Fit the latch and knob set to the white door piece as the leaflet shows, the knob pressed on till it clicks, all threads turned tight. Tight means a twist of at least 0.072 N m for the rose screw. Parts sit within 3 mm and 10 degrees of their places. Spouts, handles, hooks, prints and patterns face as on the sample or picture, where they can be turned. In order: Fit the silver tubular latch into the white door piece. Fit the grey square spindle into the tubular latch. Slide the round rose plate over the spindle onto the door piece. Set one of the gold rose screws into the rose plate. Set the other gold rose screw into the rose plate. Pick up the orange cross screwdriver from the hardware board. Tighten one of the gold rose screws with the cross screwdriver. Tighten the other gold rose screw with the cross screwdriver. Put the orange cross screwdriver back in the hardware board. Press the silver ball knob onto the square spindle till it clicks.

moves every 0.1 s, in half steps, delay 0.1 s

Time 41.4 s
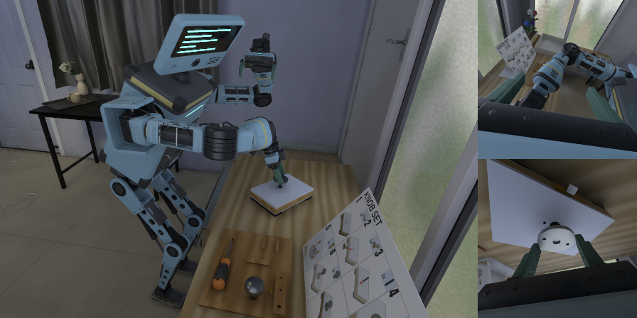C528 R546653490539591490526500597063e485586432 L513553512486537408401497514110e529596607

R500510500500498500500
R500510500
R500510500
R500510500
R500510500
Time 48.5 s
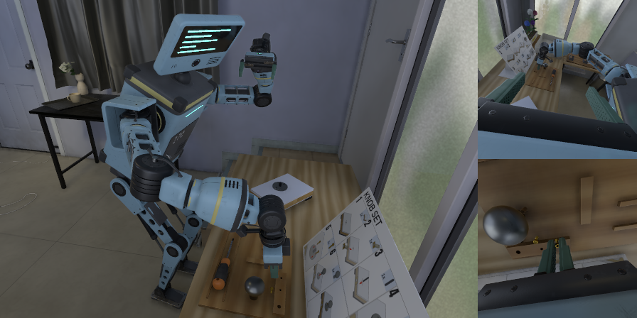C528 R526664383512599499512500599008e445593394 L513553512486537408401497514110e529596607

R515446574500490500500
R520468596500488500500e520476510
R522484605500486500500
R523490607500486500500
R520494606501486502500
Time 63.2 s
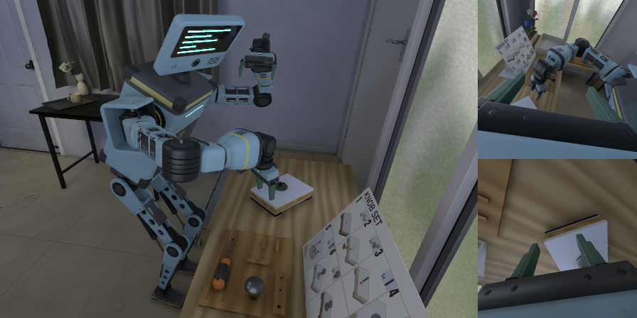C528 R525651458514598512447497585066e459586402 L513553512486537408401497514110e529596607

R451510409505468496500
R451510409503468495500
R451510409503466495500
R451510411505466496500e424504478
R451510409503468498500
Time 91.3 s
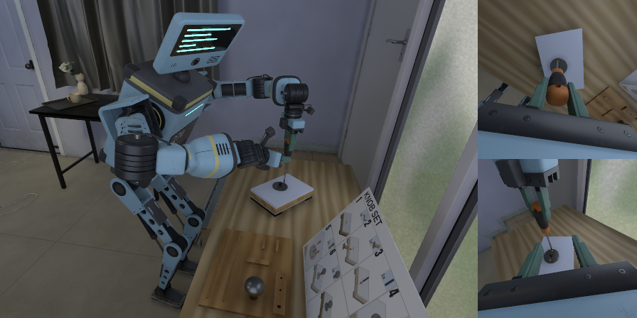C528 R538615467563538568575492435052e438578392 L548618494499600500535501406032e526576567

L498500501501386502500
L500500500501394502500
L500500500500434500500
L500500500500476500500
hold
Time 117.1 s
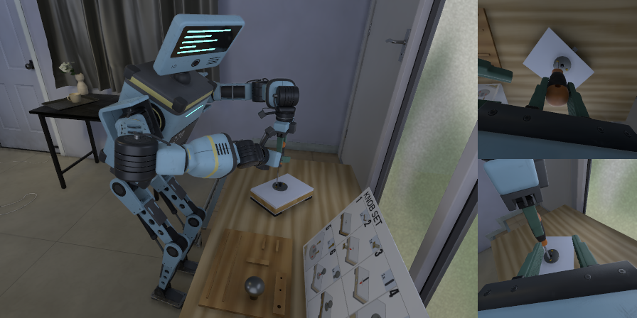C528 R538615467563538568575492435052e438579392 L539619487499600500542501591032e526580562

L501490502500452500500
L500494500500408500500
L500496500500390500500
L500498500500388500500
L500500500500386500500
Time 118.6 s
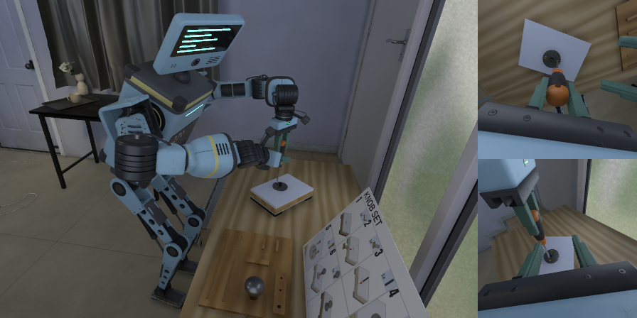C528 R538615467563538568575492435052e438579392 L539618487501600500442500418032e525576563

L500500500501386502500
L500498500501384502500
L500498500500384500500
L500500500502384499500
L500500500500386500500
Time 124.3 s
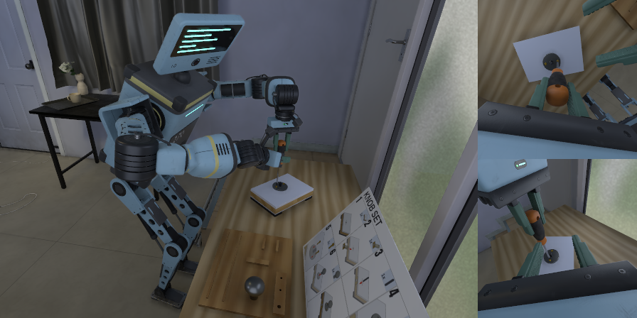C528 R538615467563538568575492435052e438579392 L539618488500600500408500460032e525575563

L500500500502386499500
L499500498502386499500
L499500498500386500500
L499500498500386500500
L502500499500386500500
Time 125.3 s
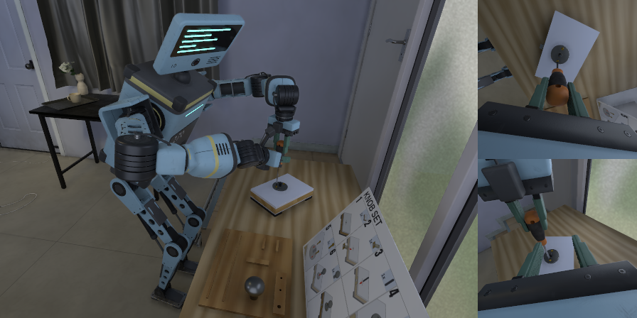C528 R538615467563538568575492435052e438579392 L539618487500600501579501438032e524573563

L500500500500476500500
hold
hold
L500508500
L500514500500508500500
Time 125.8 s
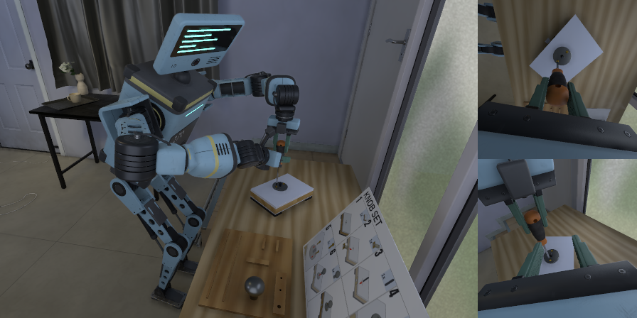C528 R538615467563538568575492435052e438579392 L539618487500600500593500464032e524573563

L500512500500548500500
L499506498500592500500
L499506498500612500500
L500506500500616500500
L498506501500616500500
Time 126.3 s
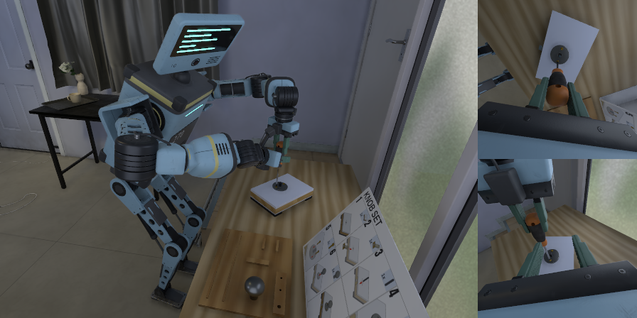C528 R538615467563538568575492435052e438579392 L539620487500600501550501413032e525574563

L498506501500616500500
L500506500501616502500
L500506500501616502500
L500506500500616500500
L501506502498616501500
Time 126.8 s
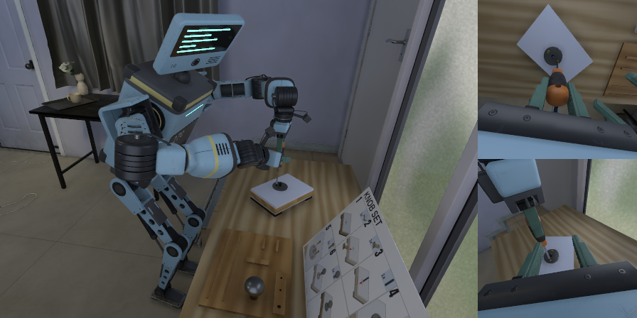C528 R538615467563538568575492435052e438579392 L539620487501600501456501410032e525576563

L501506502498616501500
L500508500500616500500
L500508500500616500500
L500508500500616500500
L503508500500616503500
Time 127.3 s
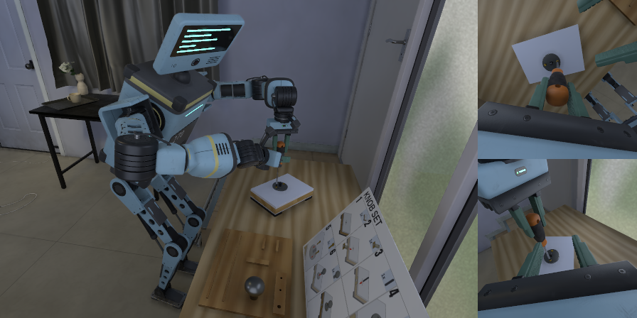C528 R538615467563538568575492435052e438579392 L539620488501600500400501508032e525578563

L503508500500616503500
L500508500500616500500
L500508500500616500500
L502508499500616503500
L502508499500616503500
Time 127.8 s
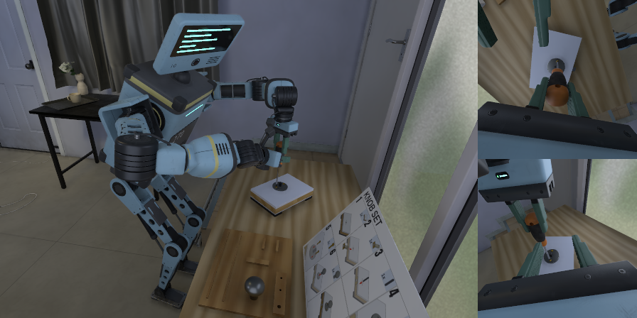C528 R538615467563538568575492435052e438579392 L539620488500600499460501592032e526579563

L499508498500616500500
L499508498500608500500
L500508500501570502500
hold
L500508500
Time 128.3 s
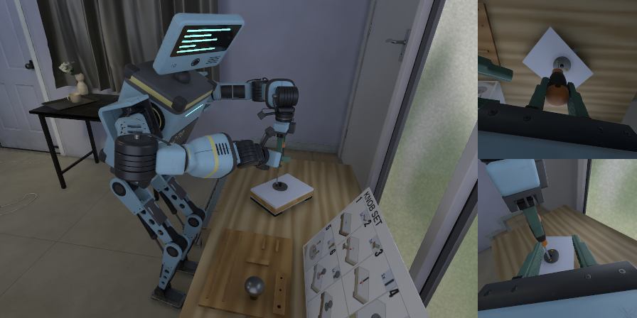C528 R538615467563538568575492435052e438579392 L539620487500600500540500591032e525579563

hold
L500506500
L500500500
L500492500500494500500
L498490501500452500500
L498492501500408500500
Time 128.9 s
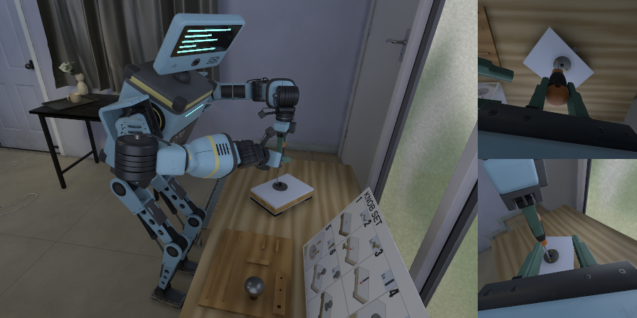C528 R538615467563538568575492435052e438579392 L539619487500600500536500593032e525579562

L500498500500390500500
L500500500500386500500
L500500500500386500500
L498500501500386500500
L498500501500388500500e500488503
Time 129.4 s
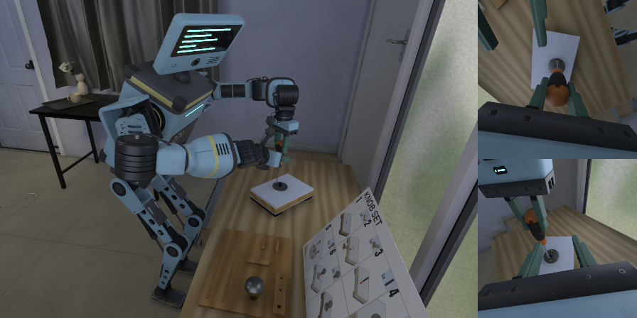C528 R538615467563538568575492435052e438579392 L539618488500600500429500570032e525578563

L500500500499388498500
L500498500499386498500
L500500500500384500500
L500500500500386500500
L499500498500386500500
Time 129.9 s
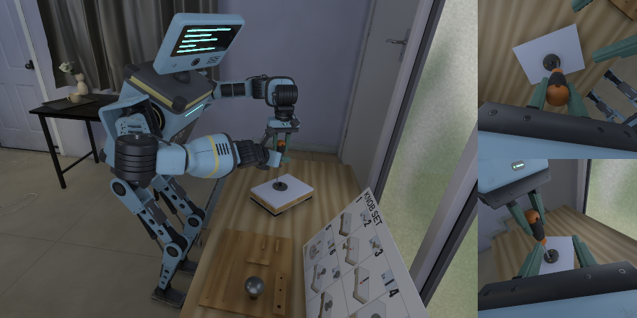C528 R538615467563538568575492435052e438579392 L539618488501600500404501471032e525576563

L499500498500384500500
L499500498500386500500
L500500500500386500500
L500500500500384500500
L500500500500384500500
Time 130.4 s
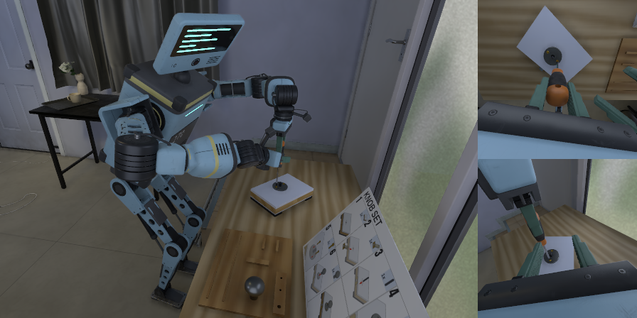C528 R538615467563538568575492435052e438579392 L539618487501600500482500402032e525574563

L499500498501386502500
L500500500501386502500
L502500499502386499500
Re498500501 L502500499500386500500e497486500
L500500500500394500500
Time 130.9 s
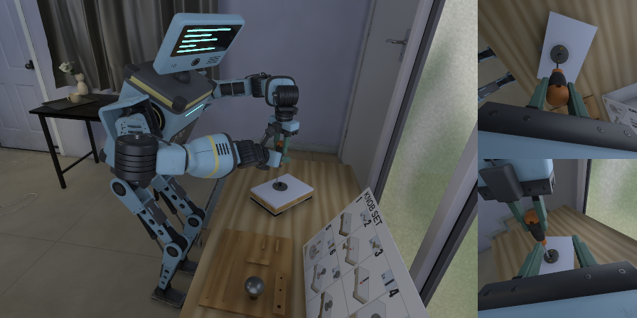C528 R538615467563538568575492435052e438579392 L539619487500600501578501438032e524572562

L501498502500432500500
hold
hold
L500500500500500500500
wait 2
L500502500
L501504502
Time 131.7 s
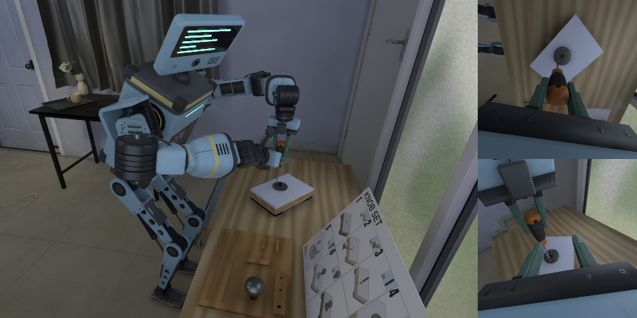C528 R538615467563538568575492435052e438579392 L539619487499600501593501464032e524572563

L501508502
L502510499500508500500
L500508500500548500500
L500506500500590500500
L500506500500612500500
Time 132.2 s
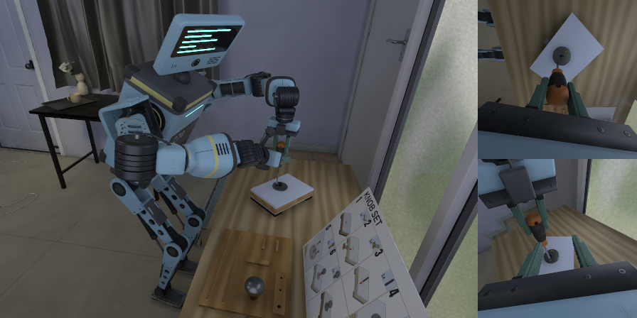C528 R538615467563538568575492435052e438579392 L539620487500600501582501442032e524573563

L500506500500616500500
L498506501500616500500
L498506501500616500500
L500506500500616500500
L500508500500616500500
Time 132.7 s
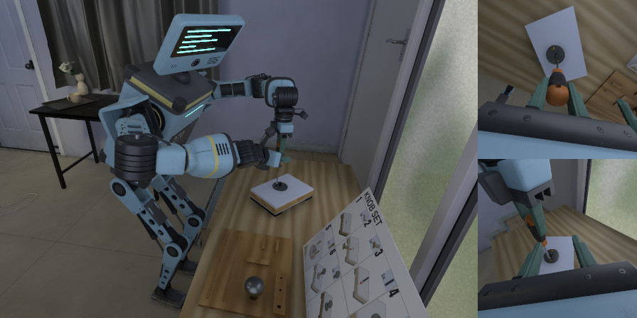C528 R538615467563538568575492435052e438579392 L539620487501600500488500401032e525575563

L501508502500616500500
L501508502500616500500
L501508502500616500500
L501508502500616500500
L501508502500616500500
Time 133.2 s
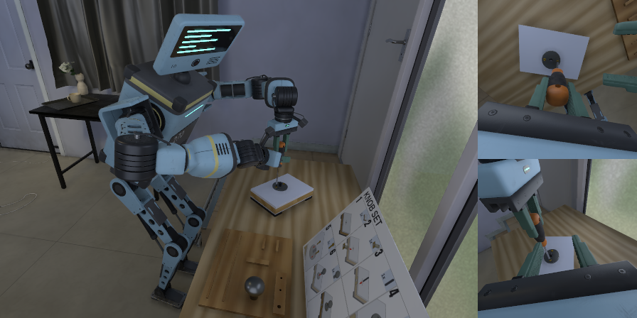C528 R538615467563538568575492435052e438579392 L539620488501600500406501465032e525577564

L503508500500616500500
L502508499500616500500
L502508499500616500500
L502508499500616500500
L503508500500616500500
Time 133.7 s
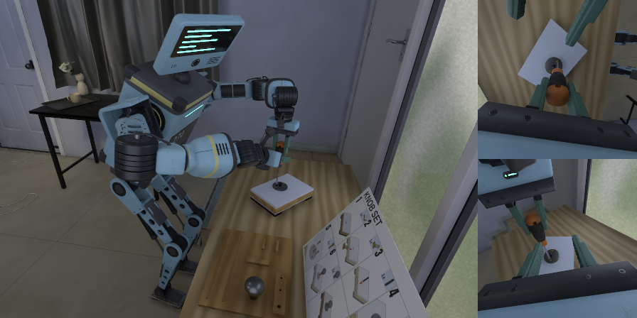C528 R538615467563538568575492435052e438579392 L539620488500600499425501567032e526578563

L502508499500616500500
L502508499500616500500
L502508499500614500500
L500508500500608500500
L500508500500568500500
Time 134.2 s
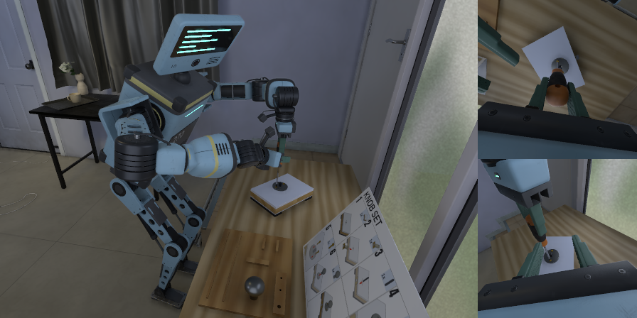C528 R538615467563538568575492435052e438579392 L539620488500600499513501599032e526579563

L500508500500526500500
hold
hold
L502500499
L502492499501492502500
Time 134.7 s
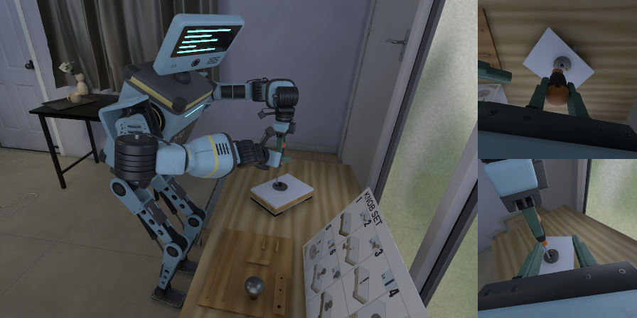C528 R538615467563538568575492435052e438579392 L539620488500600499543501590032e526579563

L500490500500452500500
L498494501500408500500
L498498501500388500500
L500498500500386500500
L500500500500386500500
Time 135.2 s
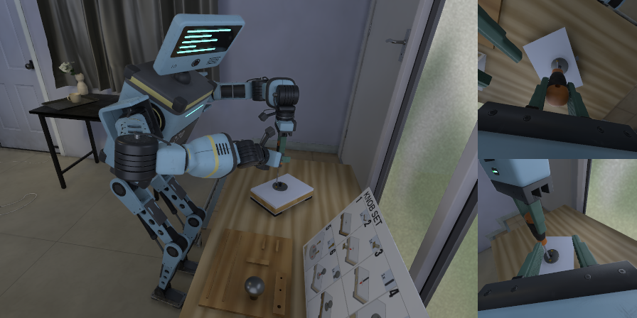C528 R538615467563538568575492435052e438579392 L539619488500600499475501597032e525578563

L500500500500388500500e500492503
L498500501500388500500
L498500501500384500500
L500500500500384500500
L500500500500384500500
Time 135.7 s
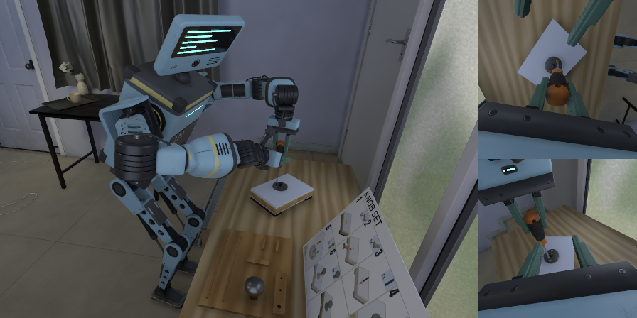C528 R538615467563538568575492435052e438579392 L539619488500600499406501535032e525577564

L499500498500386500500
L500500500502386499500
L500500500502386499500
L499500498500384500500e498486501
L499500498500386500500
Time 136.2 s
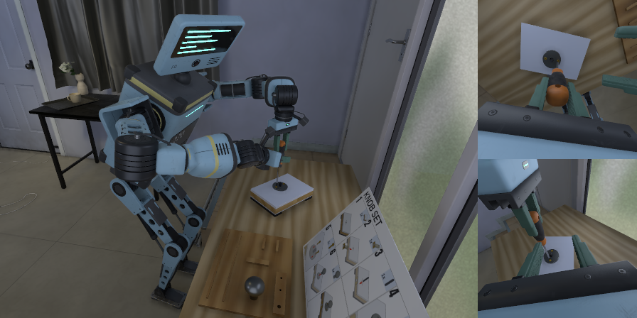C528 R538615467563538568575492435052e438579392 L539619488501600500433501426032e525574563

L500498500500386500500
L500498500500386500500
L502500499500386500500
L502502499500386500500
L500500500500386500500
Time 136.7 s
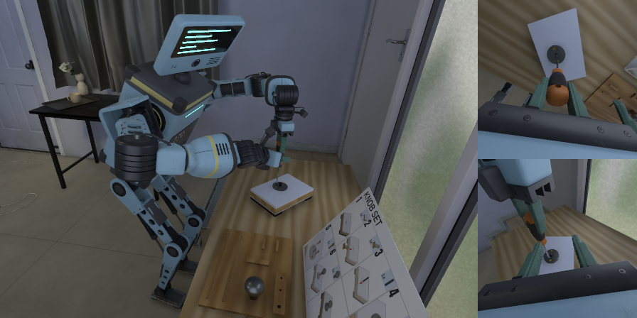C528 R538615467563538568575492435052e438579392 L539619487500600501525501403032e524573563

L500498500500386500500
L500500500500394500500
L500500500500434500500
L500500500500476500500
hold
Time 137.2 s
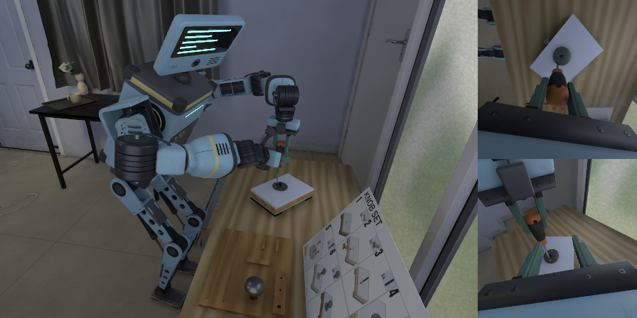C528 R538615467563538568575492435052e438579392 L539619487500600501593500462032e524571563

hold
L500508500
L500514500500508500500
L500510500500548500500
L500506500500592500500
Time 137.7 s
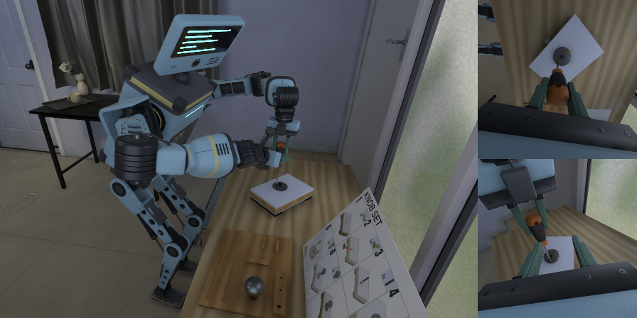C528 R538615467563538568575492435052e438579392 L539620487500600500591500458032e524572563

L500506500501612502500
L500506500501616502500
L498506501500616500500
L498508501500616500500
L501508502500616500500
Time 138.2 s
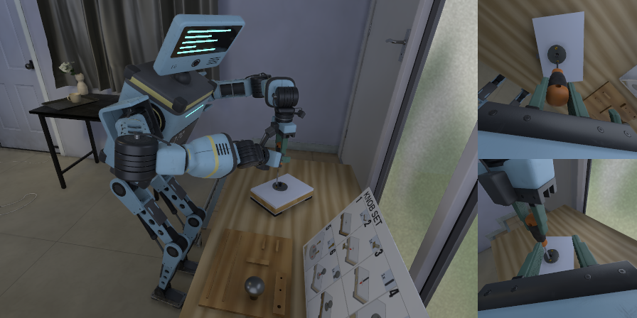C528 R538615467563538568575492435052e438579392 L539620487500600501520501402032e525574563

L501508502500616500500
L501508502500616500500
L501508502500616500500
L501508502500618500500
L501508502500616500500
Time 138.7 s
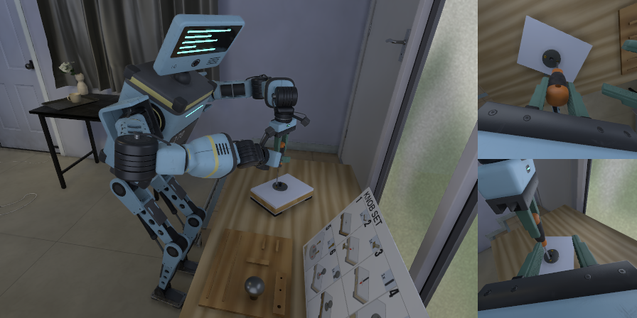C528 R538615467563538568575492435052e438579392 L539620488501600500416501446032e525576563

L501508502500614500500
L503508500500616500500
L503508500500616500500
L503508500500616500500
L503508500500616500500
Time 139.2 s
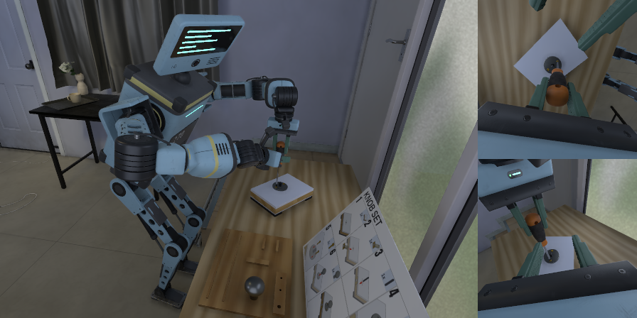C528 R538615467563538568575492435052e438579392 L539620488500600499413501549032e526578564

L502508499500614500500
L502508499500616500500
L502508499500618500500
L502508499500616500500
L500508500500608500500
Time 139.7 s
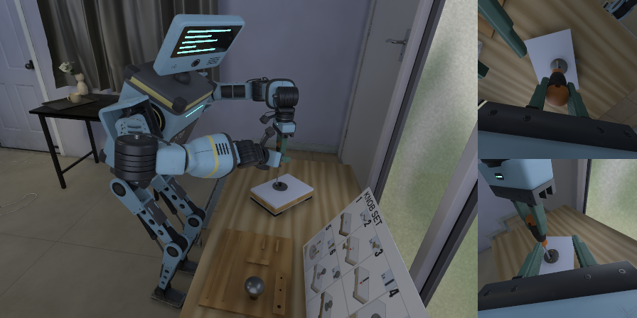C528 R538615467563538568575492435052e438579392 L539620488500600499503501600032e526579563

L500508500500568500500
hold
hold
hold
L500500500
L500492500500494500500
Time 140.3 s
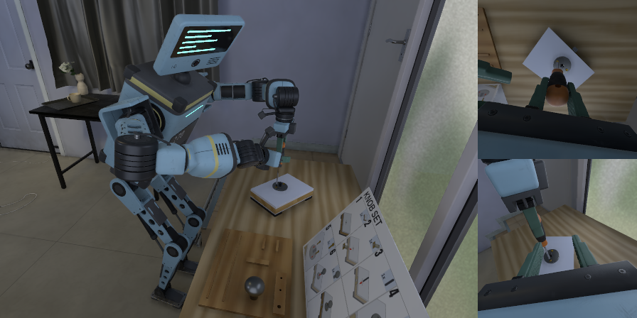C528 R538615467563538568575492435052e438579392 L539620488499600499542501591032e526579563

L500490500500454500500
L500494500500410500500
L500498500500390500500
L501498502500386500500e500486503
L501500502500386500500
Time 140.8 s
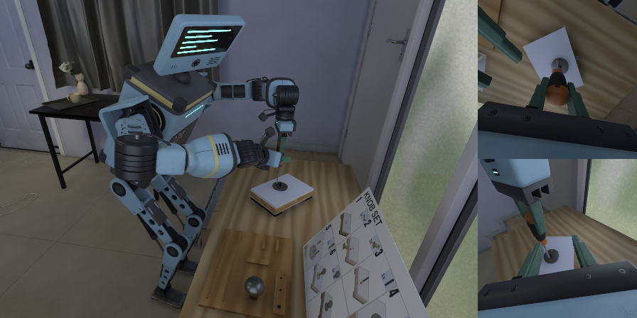C528 R538615467563538568575492435052e438579392 L539619488500600499476501597032e525577563

L498500501500386500500
L497500500500386500500
L500498500500384500500
L500500500500386500500
L500500500500386500500
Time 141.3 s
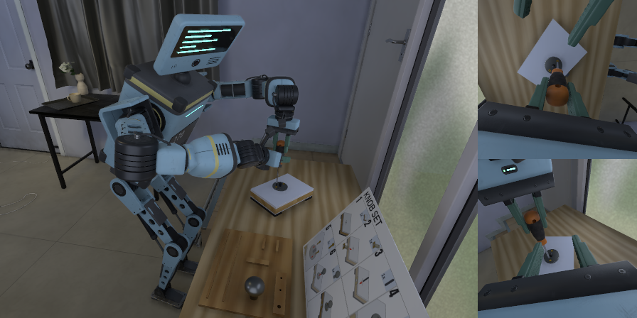C528 R538615467563538568575492435052e438579392 L539619488500600499403500524032e525576564

L500500500500386500500
L500500500502384499500
L499500498502386499500
L499500498500386500500
L500500500500384500500
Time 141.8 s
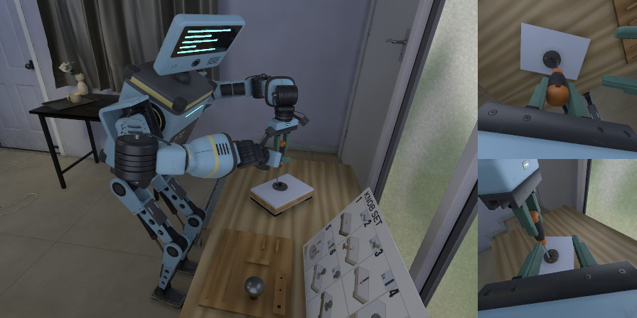C528 R538615467563538568575492435052e438579392 L539619487501600500433501426032e525574563

L500500500500384500500
L499500498500386500500
L499500498500386500500
L500500500500388500500e498488497
L502500499500386500500
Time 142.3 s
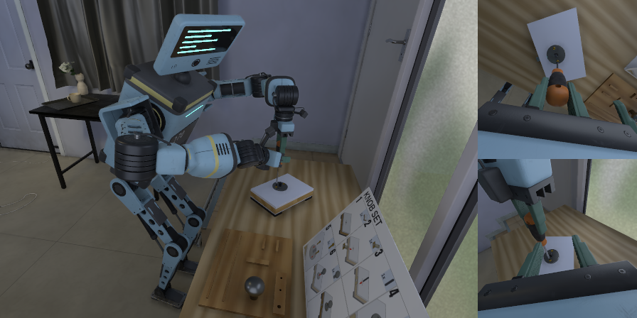C528 R538615467563538568575492435052e438579392 L539619487500600501535501406032e524572563

L502500499500386500500
L501500502500392500500
L500498500500432500500
hold
L500500500
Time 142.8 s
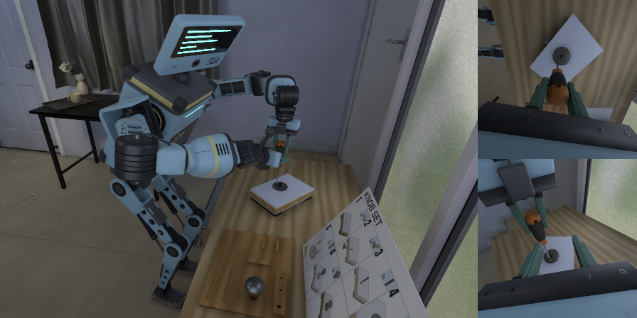C528 R538615467563538568575492435052e438579392 L539619487500600500593501463032e524571563

L500500500500500500500
hold
L500502500
L500508500
L500514503500508500500
L500510503500548500500
L500506500501590502500
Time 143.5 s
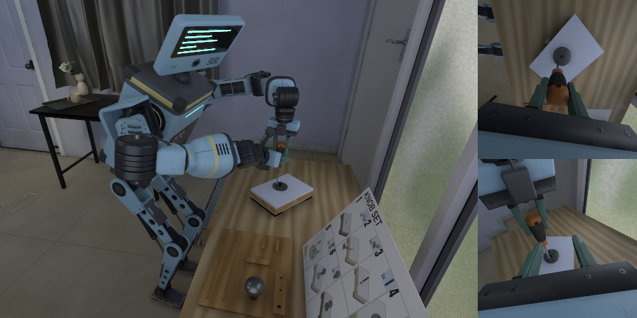C528 R538615467563538568575492435052e438579392 L539620487500600500590500457032e524572563

L500508500501610502500
L498508501500616500500
L498508501500616500500
L498508501500616500500
L500508500501616502500
